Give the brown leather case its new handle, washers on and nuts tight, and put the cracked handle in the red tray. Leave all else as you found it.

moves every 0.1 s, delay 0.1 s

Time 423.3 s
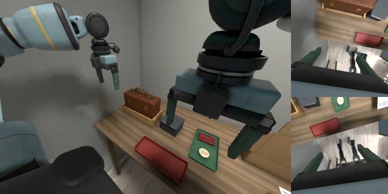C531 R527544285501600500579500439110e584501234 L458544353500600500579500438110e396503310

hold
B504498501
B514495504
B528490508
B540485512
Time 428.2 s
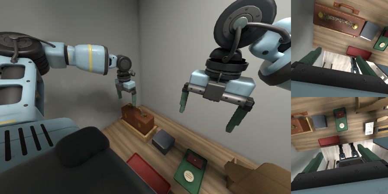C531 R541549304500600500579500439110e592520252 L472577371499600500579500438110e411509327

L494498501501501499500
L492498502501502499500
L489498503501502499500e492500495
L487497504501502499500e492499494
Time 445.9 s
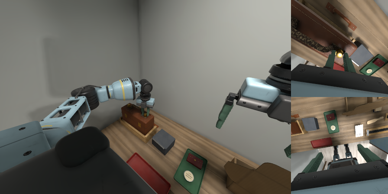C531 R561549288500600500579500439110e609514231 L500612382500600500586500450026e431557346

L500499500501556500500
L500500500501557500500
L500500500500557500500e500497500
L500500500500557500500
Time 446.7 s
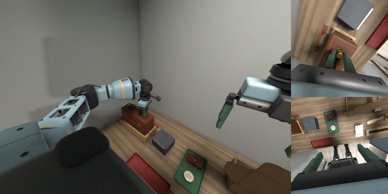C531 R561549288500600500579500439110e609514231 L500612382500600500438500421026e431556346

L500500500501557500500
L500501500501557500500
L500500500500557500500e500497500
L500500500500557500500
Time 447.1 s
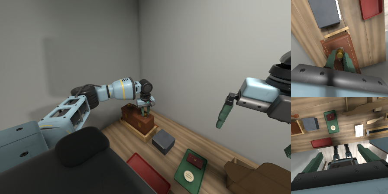C531 R561549288500600500579500439110e609514231 L500612382500600500400500495026e431556346

L500500500500557500500
L500500500500555500500
L500500500501537500500
L500500500500515500500
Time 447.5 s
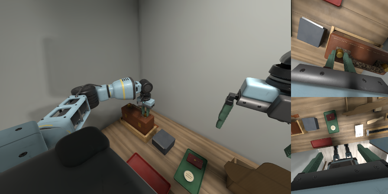C531 R561549288500600500579500439110e609514231 L500612382500600500427500569026e432556346

L500500500500503500500
L500500500
L500500500500499500474
L500500500500493500500
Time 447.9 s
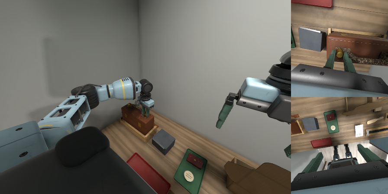C531 R561549288500600500579500439110e609514231 L500612382500600500432500573026e432556346

L500500500500483500500
L500500500500468500500e499497500
L500500500500453500500
L500500500500445500500
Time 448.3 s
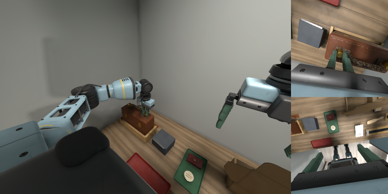C531 R561549288500600500579500439110e609514231 L500612382500600500410500544019e431556346

L500500499500444500500
L500500499499444500500e500499500
L501500499499443500500
L501500499500443500500
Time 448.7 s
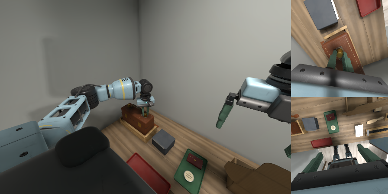C531 R561549288500600500579500439110e609514231 L500612382500600500404500472019e431556346

L501500499500443500500
L501500500499443500500e500499500
L502500500499444500500
L502500500500444500500
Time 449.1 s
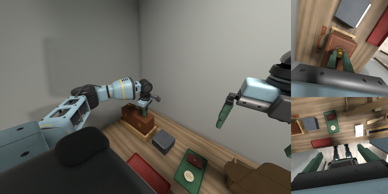C531 R561549288500600500579500439110e609514231 L500612382500600500458500409019e431557346

L502500500500444500500
L502500500500443499500e500500500
L502500501500443499500
L502500501500443499500
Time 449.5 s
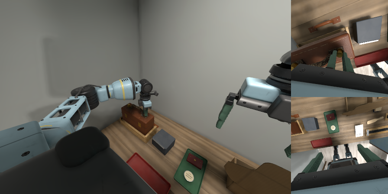C531 R561549288500600500579500439110e609514231 L500612382500600500540500408019e431557346

L502500501500443500500
L502500501500443500500e500499500
L501500502500443499500
L501500502500443499500
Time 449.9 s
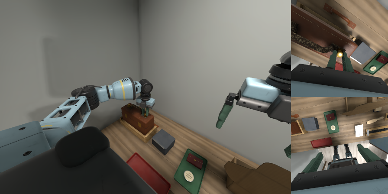C531 R561549288500600500579500439110e609514231 L500612382500600500598500481019e431557346

L501500502500443500500
L501500502500443500500e500499500
L500500502500443500500
L500500502500443500500
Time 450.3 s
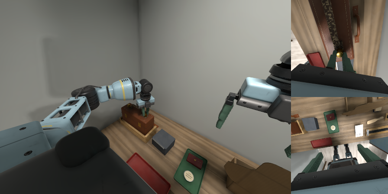C531 R561549288500600500579500439110e609514231 L500612382500600500585500553019e432558346

L500500501500442500500
L500500501500443500500e500499500
L500500501500459500500
L500500501500481500500
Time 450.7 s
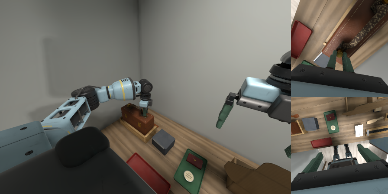C531 R561549288500600500579500439110e609514231 L500612382500600500508500600019e431558346

L499500501500495500500
hold
L499500501500500500510
L500500501500506500507
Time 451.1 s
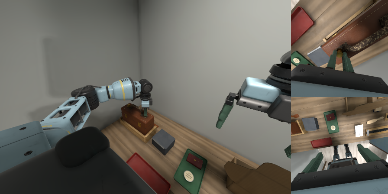C531 R561549288500600500579500439110e609514231 L500612382500600500499500600019e431558346

L500500500500514500500
L500500499500529500500
L500500500500545500500
L500500500500554500500
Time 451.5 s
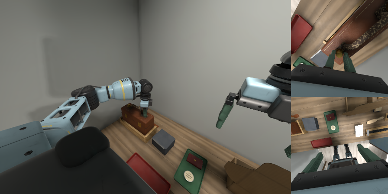C531 R561549288500600500579500439110e609514231 L500612382500600500522500598026e431558346

L500500500500556500500e500496500
L500500500501556500500
L500499500501556500500
L500501499500557500500
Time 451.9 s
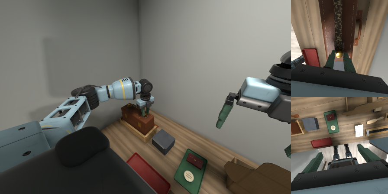C531 R561549288500600500579500439110e609514231 L500612382500600500587499550026e431558346

L500500500500557500500e500498501
L500500500500557500500
L500500500500557500500
L500499500500557500500
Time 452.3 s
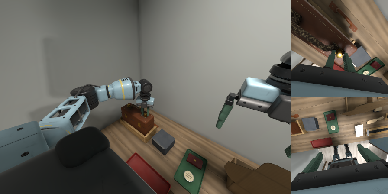C531 R561549288500600500579500439110e609514231 L500612382500600500595500467026e431557346

L500500500501557500500e501497500
L500500500501556500500
L500500501500557500500
L500501500500557500500
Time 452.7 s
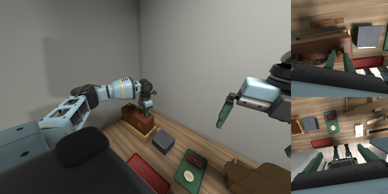C531 R561549288501600500579500439110e609514231 L500612382501600500537500407026e431557346

L500500500501557500500e500497501
L500500500501556500500
L500500500500557500500
L500500500500557500500
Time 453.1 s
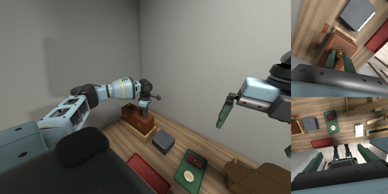C531 R561549288500600500579500439110e609514231 L500612382500600500445500416026e431556346

L500500500500556500500e500497500
L500500500501556500500
L500500500501557500500
L500500500500557500500
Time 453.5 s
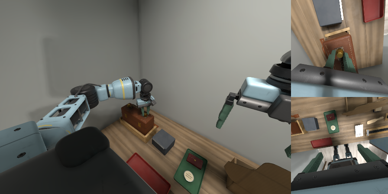C531 R561549288500600500579500439110e609514231 L500612382500600500401500486026e431556346

L500500500500557500500
L500500500500556500500e500497500
L500500500500545500500
L500499500500524500500
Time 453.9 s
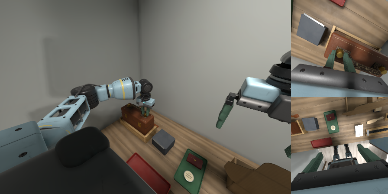C531 R561549288500600500579500439110e609514231 L500612382500600500418500557026e431556346

hold
L500500500
hold
L500500500500496500474
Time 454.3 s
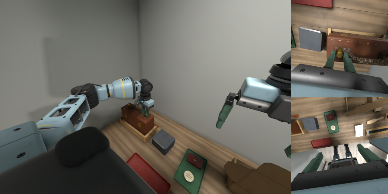C531 R561549288500600500579500439110e609514231 L500612382500600500432500573026e431556346

L500500500500488500500
L500500500500475500500
L500500500500458500500
L500500500500447500500e499499500
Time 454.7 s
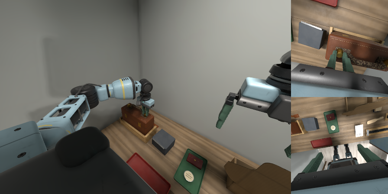C531 R561549288500600500579500439110e609514231 L500612382500600500414500551019e431556346

L500500500500444500500
L500500500500443500500
L500500500500443500500
L501500500500444500500e500499500
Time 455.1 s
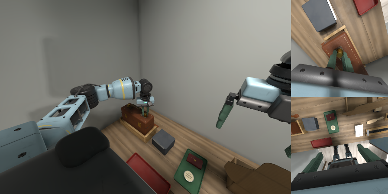C531 R561549288500600500579500439110e609514231 L499612382500600500405500470019e431557346

L501500500500443500500
L501500500500443500500
L501500500500443500500
L501500500499444499500e500499500
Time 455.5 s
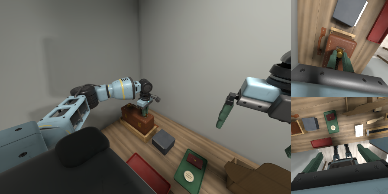C531 R561549288500600500579500439110e609514231 L499611382500600500460500408019e431557346

L501500500499444499500
L501500501500443500500
L501500501500443500500
L501500501499443500500e501499500
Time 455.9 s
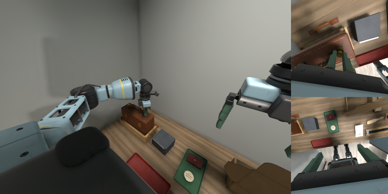C531 R561549288500600500579500439110e609514231 L499612382500600500542500409019e431557346

L501500501499443500500
L501500501500443500500
L501500501500443499500
L501500501500443499500e499499500
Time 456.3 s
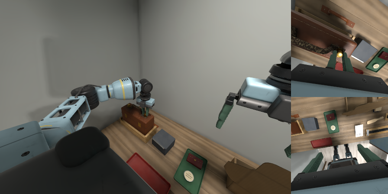C531 R561549288500600500579500439110e609514231 L500612382500600500593500463019e431557346

L501500501500443500500
L501500501500443500500
L500500501500443500500
L500500501500444500500e500500500
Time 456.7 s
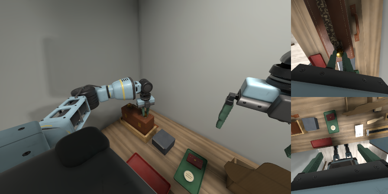C531 R561549288500600500579500439110e609514231 L500612382500600500589500546019e431558346

L500500501500443500500
L500500501500443500500
L500500501500450500500
L500500501500472500500
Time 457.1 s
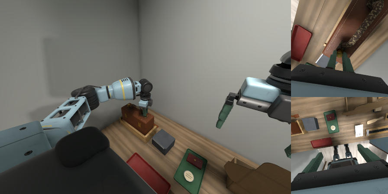C531 R561549288500600500579500439110e609514231 L500612382500600500515500599019e431559346

L500500501500491500500
hold
hold
L500500501500509500510e500496500
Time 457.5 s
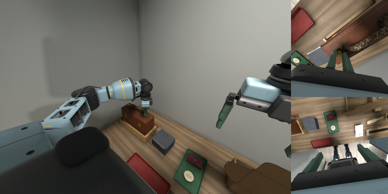C531 R561549288500600500579500439110e609514231 L500612382500600500499500600019e431559346

L500500501500521500507
L500500500500536500500
L500501499500549500500
L500500500500556500500
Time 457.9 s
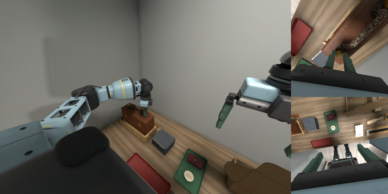C531 R561549288500600500579500439110e609514231 L500612383500600500529500596026e432558346

L500499500500557500500e500496501
L500500500500556500500
L500500500500556500500
L500500500501557500500
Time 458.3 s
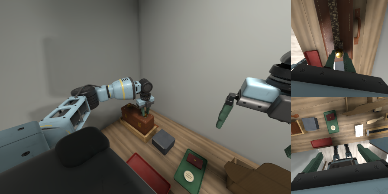C531 R561549288500600500579500439110e609514231 L500611382500600500595500532026e431557346

L500500500501557500500e499497500
L500500500500557500500
L500499500500557500500
L500500500500557500500
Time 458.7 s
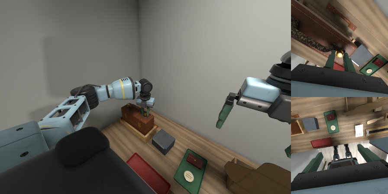C531 R561549288500600500579500439110e609514231 L500611382500600500591500459026e431557346

L500500500500556500500e500498500
L500500500501556500500
L500500500501557500500
L500501500500557500500
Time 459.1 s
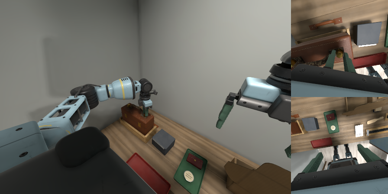C531 R561549288500600500579500439110e609514231 L500611382501600500519500402026e431557346

L500500500500557500500e501497500
L500500500501557500500
L500499500501557500500
L500501499500551501500
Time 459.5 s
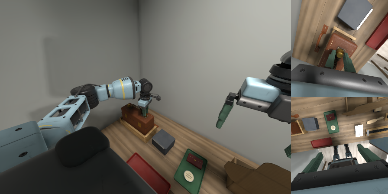C531 R561549288500600500579500439110e609514231 L500611383501600500438501421026e431557346

L500500500500530500500
L500500500500510500500
hold
L500500500
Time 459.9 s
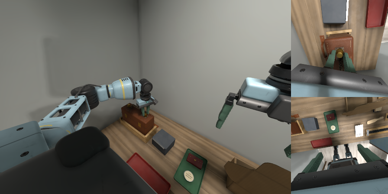C531 R561549288500600500579500439110e609514231 L500612382500600500414500450026e431557346

L500500501500498500474
L500500500500491500500
L500500500500480499500e499497500
L500500500500463500500
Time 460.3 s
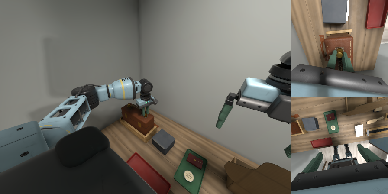C531 R561549288500600500579500439110e609514231 L500612382500600500419500441019e431556346

L500500500500449500500
L500500500500444500500
L500500500500444500500e500499501
L501500500500444500500
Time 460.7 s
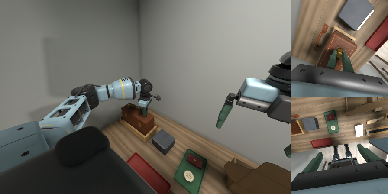C531 R561549288500600500579500439110e609514231 L500612382500600500470500405019e431557346

L501500500500443500500
L500500500500443500500
L500500500499443500500e500499500
L500500500499443500500
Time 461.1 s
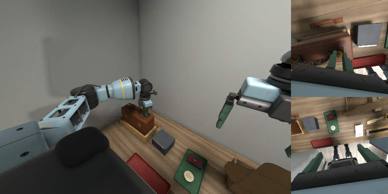C531 R561549288500600500579500439110e609514231 L500611382500600501552500414019e431557346

L501500501500443500500
L500500501500443499500
L500500501500443499500e499500499
L500499501500443500500
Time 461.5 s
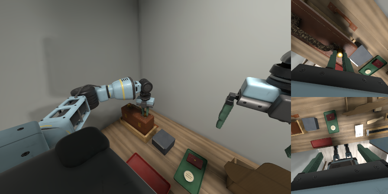C531 R561549288500600500579500439110e609514231 L500611382500600500600500494019e431557346

L500498501500443500500
L500497501500443500500
L500496501500443500500e499498500
L500497500500444500500e499496501
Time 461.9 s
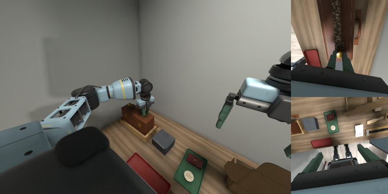C531 R561549288500600500579500439110e609514231 L500611382500600500570500571019e432558346

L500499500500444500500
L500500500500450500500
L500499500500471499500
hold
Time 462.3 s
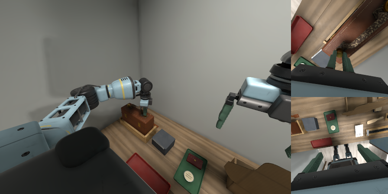C531 R560549288500600500579500439110e609514231 L499610382500600500502500600019e431558346

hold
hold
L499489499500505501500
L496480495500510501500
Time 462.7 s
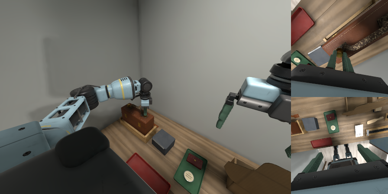C531 R561549288500600500579500439110e609514231 L499610382501600500499500600019e431558346

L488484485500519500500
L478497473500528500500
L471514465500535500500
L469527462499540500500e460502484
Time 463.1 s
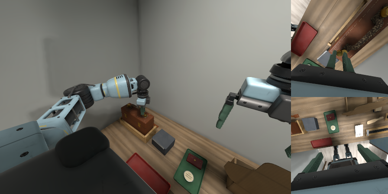C531 R561549288500600500579500439110e609514231 L493605374500600501533499594009e419556343

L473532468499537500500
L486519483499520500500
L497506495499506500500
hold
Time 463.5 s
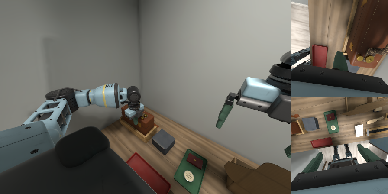C531 R561549288500600500579500439110e610514231 L484616363500600500568500573000e411557339

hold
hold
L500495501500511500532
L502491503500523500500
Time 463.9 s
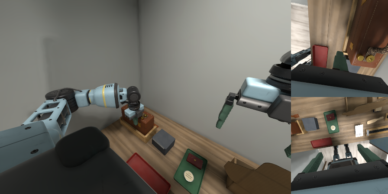C531 R561549288500600500579500439110e609514231 L484615363500600500570500571000e411557339

L506488507500536500500
L510487512500546500500
L513489516501551500500
L515493518501553500500e519497508
